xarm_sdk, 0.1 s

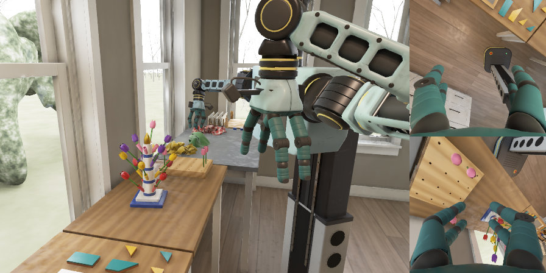R 149 -676 272, 18 30 -93, -19 94 27, 40, tips 19 -28 131, 19 28 131, -19 29 131, -19 -29 131. L 296 331 447, 0 0 -100, 0 -100 0, 112, tips 19 66 131, 19 -66 131, -19 -66 131, -19 66 131. Base. Camera 537 721 604, -29 -92 -26, -96 30 1
right.set_servo_cartesian([148.8, -676.3, 271.5, 163.9, 13.4, -172.4])
right.set_gripper_position(306)
right.move_thumb(18.6, -28.2, 131.2)
right.move_index(18.6, 28.2, 130.8)
right.move_middle(-18.6, 28.5, 131.4)
right.move_ring(-18.6, -28.5, 131.1)
left.set_servo_cartesian([296.2, 330.6, 447.3, -179.9, 0.1, 0.0])
left.set_gripper_position(850)
left.move_thumb(18.6, 66.1, 131.0)
left.move_index(18.6, -66.1, 131.0)
left.move_middle(-18.6, -66.1, 131.0)
left.move_ring(-18.6, 66.1, 131.0)
base.move(0.0, 0.0, 0.0)

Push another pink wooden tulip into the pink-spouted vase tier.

right.set_servo_cartesian([108.4, -695.4, 237.5, 172.1, 14.9, -161.1])
right.set_gripper_position(310)
right.move_thumb(18.2, -28.0, 130.6)
right.move_index(18.6, 28.5, 130.9)
right.move_middle(-18.6, 28.8, 131.5)
right.move_ring(-18.6, -28.2, 131.1)
left.set_servo_cartesian([296.2, 330.7, 447.3, -179.9, 0.1, 0.0])
base.move(-0.1, 0.0, 0.0)
